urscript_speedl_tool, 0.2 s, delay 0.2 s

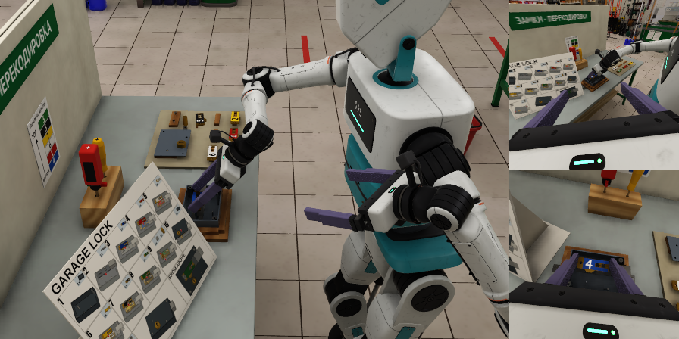R -157 975 1203, -64 77 2, 2 -1 100, 77. L 155 724 902, -64 41 65, 67 -13 74, 128. Base. Camera 1043, 0 59 81, 100 0 0

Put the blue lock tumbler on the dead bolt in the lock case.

speedl(in_tool([0.000, 0.000, -0.002, 0.01, 0.01, -0.03]), a=5) # right
rq_move(122) # right
speedl(in_tool([0.000, 0.000, 0.000, 0.00, 0.00, 0.00]), a=5) # left
rq_move(0) # left
set_base([0.000, 0.000, 0.00])
